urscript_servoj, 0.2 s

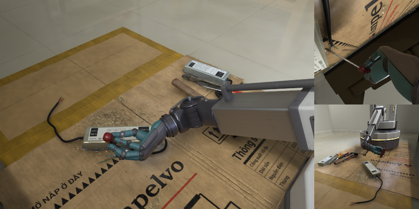R joints -1 58 160 -88 69 -50, 694 212 127, 80 60 6, -55 76 -35, 13, tips 1 32 122, 21 56 121, 0 63 126, -13 65 119, -28 52 107. Torso joints 10. Camera 325 434 655, 51 -53 -68, -72 -69 0
servoj([-0.0201, 1.0063, 0.160, -1.5305, 1.1968, -0.8644])
rq_move(220)
set_thumb([0.001, 0.032, 0.122])
set_index([0.021, 0.056, 0.121])
set_middle([0.000, 0.063, 0.126])
set_ring([-0.013, 0.065, 0.119])
set_little([-0.028, 0.052, 0.107])
set_torso([0.010])

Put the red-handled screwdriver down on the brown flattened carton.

servoj([0.0006, 1.0146, 0.169, -1.5106, 1.2474, -0.7833])
rq_move(255)
set_thumb([0.022, 0.083, 0.090])
set_index([0.020, 0.031, 0.110])
set_middle([0.005, 0.040, 0.115])
set_ring([-0.012, 0.057, 0.118])
